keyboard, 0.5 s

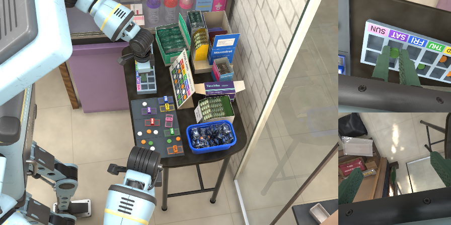R -41 1117 414, 0 100 0, -6 0 100, 110. L -74 1314 982, 0 100 0, -16 0 99, 16. Base. Camera 2066, 2 85 52, 100 -2 0

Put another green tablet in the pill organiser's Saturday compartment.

L> f15 s1 x2
